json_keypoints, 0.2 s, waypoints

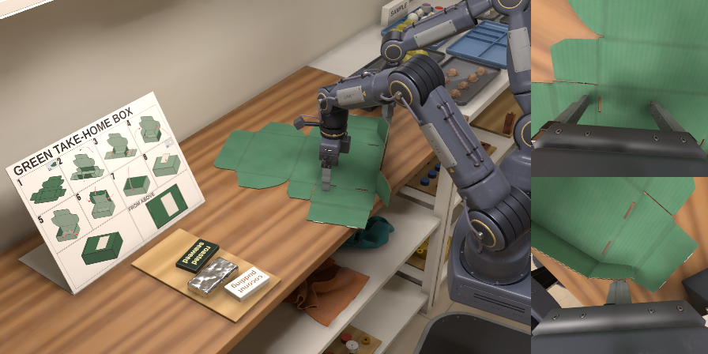R 458 -225 58, 0 0 -100, 79 -62 0, 0. L 517 34 15, 1 0 -100, 22 -97 0, 110. Base. Camera -60 1496 1065, 38 -73 -56, -89 -46 -1
{"right": {"points": [458.2, -225.0, 178.0, 450.0, -218.8, 58.0, 465.7, -231.2, 57.9]}, "left": {"points": [515.8, 34.0, 134.8, 531.2, -29.1, 14.8, 502.3, 97.4, 14.7]}, "base": [0.0, 0.0, 0.000]}

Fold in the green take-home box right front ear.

{"right": {"points": [482.6, -196.6, 177.1, 475.2, -189.0, 57.2, 489.0, -204.0, 57.1]}, "left": {"points": [514.4, 33.7, 122.4, 528.3, -29.6, 2.3, 500.9, 97.5, 2.5]}, "base": [0.0, -0.1, 0.000]}
